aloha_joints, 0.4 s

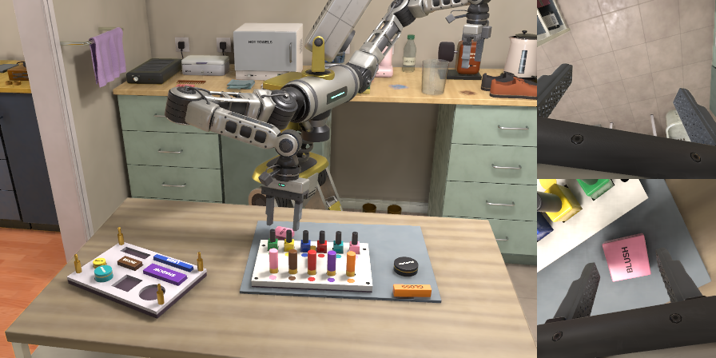R joints 59 116 -69 138 -97 77 103, 226 -442 50, 4 -18 -98, -98 -22 0, 62. L joints -11 131 25 84 130 -102 12, 381 398 326, 0 0 -100, 0 100 0, 110. Torso joints 390. Base. Camera 964 -1427 738, -57 71 -42, 79 61 -2
[-0.185, 2.290, 0.442, 1.466, 2.270, -1.788, 0.209, 1.00, 1.024, 2.030, -1.211, 2.404, -1.695, 1.348, 1.804, 0.56, 0.390, 0.000, 0.000, 0.000]

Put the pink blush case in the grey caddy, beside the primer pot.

[-0.186, 2.291, 0.443, 1.466, 2.270, -1.788, 0.209, 1.00, 1.008, 2.022, -1.243, 2.400, -1.728, 1.314, 1.815, 0.56, 0.390, 0.000, 0.000, 0.000]
